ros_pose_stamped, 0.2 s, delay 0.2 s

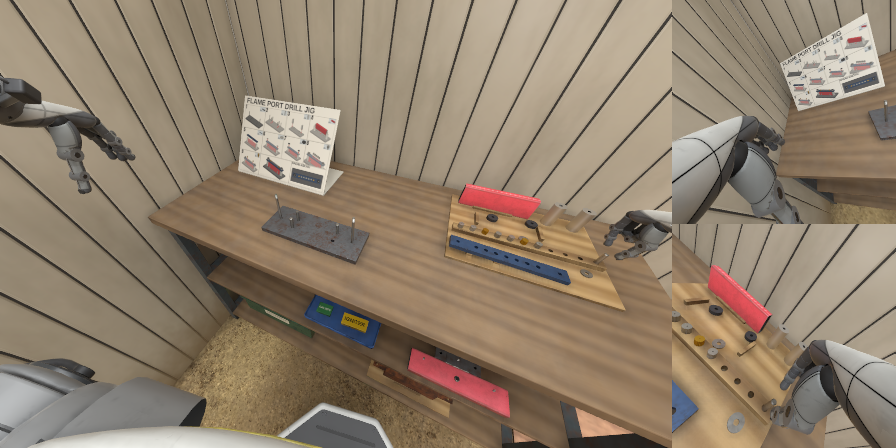R 650 -575 84, 0 0 -100, 100 0 0, 14, tips 15 29 135, 16 72 135, 7 47 80, -11 43 71. L 415 560 284, 0 0 -100, -94 -35 0, 104, tips 9 10 133, 25 -112 135, 6 -113 135, -11 -113 131. Base. Camera 133 19 517, 70 17 -69, 24 -97 0
right_pose: {position: {x: 0.6502, y: -0.5747, z: 0.0843}, orientation: {x: 0.709, y: 0.706, z: 0.002, w: 0.001}}
right_gripper: {position: 0.0141}
right_thumb: {thumb_x: 0.0150, thumb_y: 0.0293, thumb_z: 0.1346}
right_index: {index_x: 0.0164, index_y: 0.0725, index_z: 0.1354}
right_middle: {middle_x: 0.0067, middle_y: 0.0466, middle_z: 0.0799}
right_ring: {ring_x: -0.0107, ring_y: 0.0435, ring_z: 0.0711}
left_pose: {position: {x: 0.4148, y: 0.5603, z: 0.2842}, orientation: {x: -0.821, y: 0.571, z: 0.000, w: 0.001}}
left_gripper: {position: 0.1037}
left_thumb: {thumb_x: 0.0088, thumb_y: 0.0099, thumb_z: 0.1331}
left_index: {index_x: 0.0249, index_y: -0.1125, index_z: 0.1348}
left_middle: {middle_x: 0.0065, middle_y: -0.1126, middle_z: 0.1353}
left_ring: {ring_x: -0.0114, ring_y: -0.1133, ring_z: 0.1313}
base: {forward: 0.0000, left: 0.0000, turn_left: 0.000}

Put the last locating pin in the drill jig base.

right_pose: {position: {x: 0.6509, y: -0.5748, z: 0.0682}, orientation: {x: 0.709, y: 0.705, z: -0.002, w: -0.002}}
right_gripper: {position: 0.0065}
right_thumb: {thumb_x: 0.0160, thumb_y: 0.0355, thumb_z: 0.1346}
right_index: {index_x: 0.0164, index_y: 0.0680, index_z: 0.1355}
right_middle: {middle_x: 0.0069, middle_y: 0.0468, middle_z: 0.0798}
right_ring: {ring_x: -0.0107, ring_y: 0.0436, ring_z: 0.0709}
left_pose: {position: {x: 0.4147, y: 0.5604, z: 0.2842}, orientation: {x: -0.821, y: 0.571, z: -0.001, w: 0.000}}
base: {forward: 0.0000, left: 0.0002, turn_left: 0.000}
